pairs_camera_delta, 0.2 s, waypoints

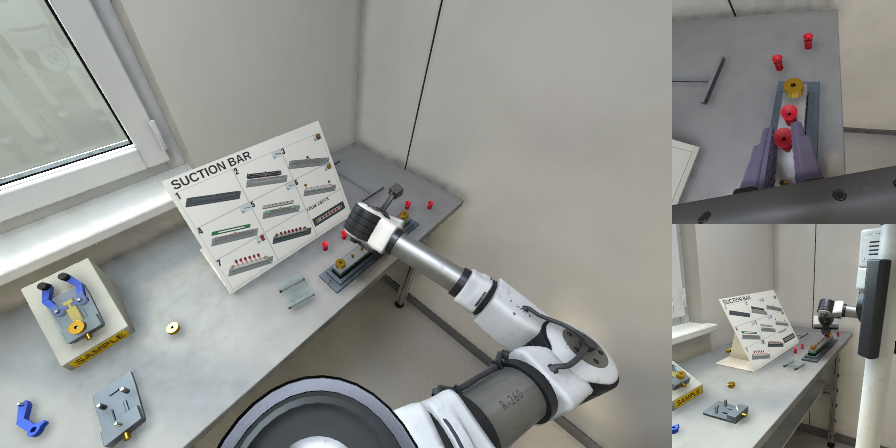R 147 -6 737, 41 -1 91, 86 35 -38, 16. Base. Head -9 46. Camera 600, 0 -70 -72

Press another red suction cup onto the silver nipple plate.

position x=-1 y=+4 z=+3 rotation rx=+0.0 ry=+0.0 rz=+0.0 grip=-16 | base forward=+0 left=+0 turn_left=+0.0
